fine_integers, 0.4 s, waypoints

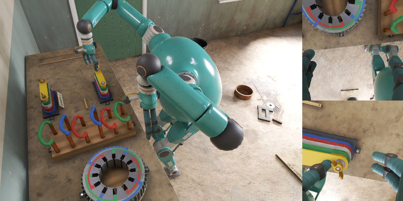R 458 -221 140, 0 0 -100, 42 -91 0, 69, tips 0 -45 142, 12 41 143, -12 41 143. L 268 357 271, 0 0 -100, 0 -100 0, 126, tips 0 75 145, 12 -74 147, -12 -74 147. Base. Camera 391 832 846, -20 -69 -70, -97 25 3
45765,-22077,14012,-30640,-6772,52,6879,0,-4493,14187,1152,4096,14273,-1151,4096,14274,26844,35741,27056,-31414,-3,7,12610,0,7514,14545,1152,-7407,14654,-1152,-7407,14654,0,0,0

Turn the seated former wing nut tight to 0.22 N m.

46878,-24860,13962,-29970,-9158,-27,6656,0,-4232,14174,1151,4054,14280,-1151,4086,14283,26867,35693,27105,-31416,-3,1,12610,0,7514,14544,1151,-7407,14654,-1152,-7407,14654,7,23,-1
